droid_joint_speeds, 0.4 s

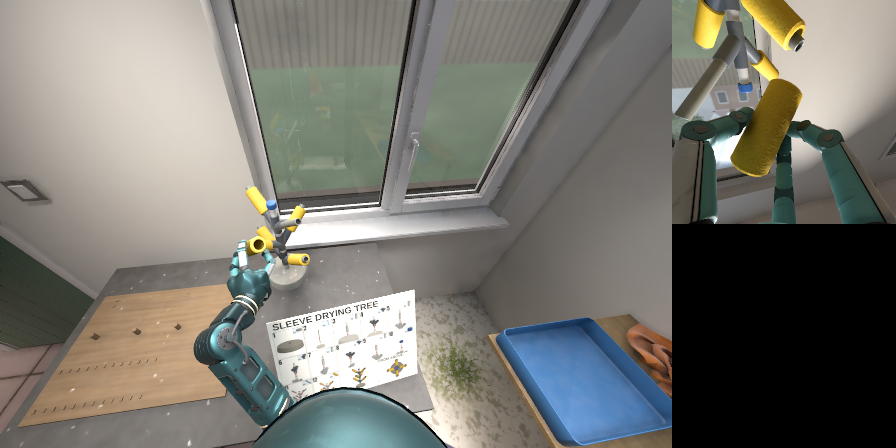R joints -58 7 125 -63 -81 -19, 469 308 393, 87 47 12, -46 74 50, 29, tips 0 -47 154, 9 5 153, -9 5 153. Torso joints 750. Base. Head 8 43. Camera 112 12 851, 72 10 -68, 14 -99 0

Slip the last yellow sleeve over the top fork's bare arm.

[0.48, 0.23, 0.41, 0.20, -0.27, -0.37, 0.90, 0.000, 0.000, 0.000, 0.000, 0.000, 0.000, 0.000, 0.000, 0.000, 0.000, 0.000, 0.000, 0.000, 0.00, 0.00]
